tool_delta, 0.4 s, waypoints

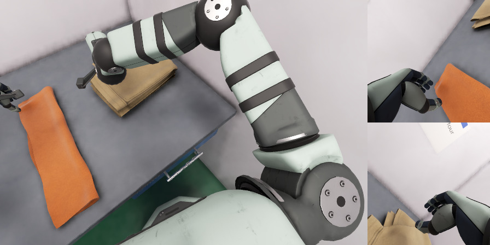R -271 388 484, -29 77 57, -36 -64 68, 33, tips 13 16 105, 17 62 105, 3 62 105, -10 63 103. L -511 445 319, -8 99 12, 56 14 -81, 33, tips 13 -17 104, 18 -62 105, 4 -62 105, -11 -62 102. Base. Head -26 60. Camera 1359, 0 87 49, 100 0 0

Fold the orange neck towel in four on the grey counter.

R500500500500500500501t500500500i500500500m500500501r500500500 L520441539489500498499t500500500i500499500m500500500r500500500 B500500500
